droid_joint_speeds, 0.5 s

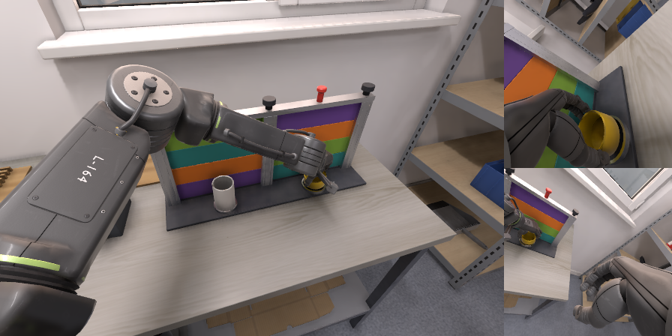R joints 145 67 -109 117 99 -81 41, 443 -259 323, 0 0 -100, 99 15 0, 21, tips 13 22 104, 20 56 105, 6 57 106, -8 34 55, -18 33 50. L joints 103 16 -124 86 48 -43 73, 644 28 47, 25 12 -96, -90 40 -18, 52, tips 13 -5 105, 20 -70 105, 5 -69 105, -8 -35 49, -18 -34 44. Torso joints 571. Base. Head 20 41. Camera 133 27 499, 70 25 -66, 34 -94 0

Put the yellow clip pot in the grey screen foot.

[0.00, 0.00, 0.00, 0.00, 0.00, 0.00, 0.00, 0.73, 0.000, 0.000, 0.000, 0.000, 0.000, 0.000, 0.000, 0.000, 0.000, 0.000, 0.000, 0.000, 0.000, 0.000, 0.000, 0.01, 0.00, -0.04, 0.03, -0.02, -0.01, 0.05, 0.54, 0.000, 0.000, 0.000, 0.000, 0.000, 0.000, 0.000, 0.000, 0.000, 0.000, 0.000, 0.000, 0.000, 0.000, 0.000, 0.001, 0.000, 0.000, 0.000, 0.00, 0.00]
